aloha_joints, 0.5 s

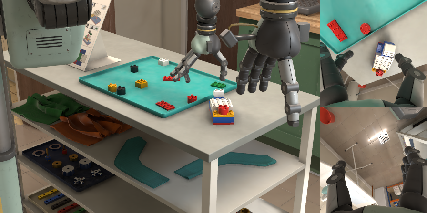R joints 3 130 -12 106 -70 37 17, 383 -551 345, 0 0 -100, 0 100 0, 126, tips 0 -75 145, 23 74 147, 0 74 147, -23 74 147. L joints 103 28 -122 94 -64 10 -33, 550 174 109, -1 0 -100, 99 -14 -1, 95, tips 0 59 145, 23 -100 131, 0 -54 146, -23 -100 132. Torso joints 814. Base. Camera -42 -1297 702, 26 88 -40, 96 -29 -1
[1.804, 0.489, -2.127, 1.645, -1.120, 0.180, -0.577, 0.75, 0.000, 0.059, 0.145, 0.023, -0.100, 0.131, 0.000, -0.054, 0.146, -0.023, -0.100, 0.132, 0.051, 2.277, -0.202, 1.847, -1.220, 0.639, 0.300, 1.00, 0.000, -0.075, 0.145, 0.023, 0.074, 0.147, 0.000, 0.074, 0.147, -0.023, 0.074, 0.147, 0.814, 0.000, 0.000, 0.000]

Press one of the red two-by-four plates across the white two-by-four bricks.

[1.766, 0.617, -2.101, 1.837, -1.140, 0.075, -0.288, 0.49, 0.000, 0.045, 0.144, 0.023, -0.103, 0.128, 0.000, -0.033, 0.132, -0.023, -0.102, 0.129, 0.051, 2.277, -0.203, 1.846, -1.219, 0.638, 0.300, 1.00, 0.000, -0.075, 0.145, 0.023, 0.074, 0.147, 0.000, 0.074, 0.147, -0.023, 0.074, 0.147, 0.814, 0.000, 0.000, 0.000]
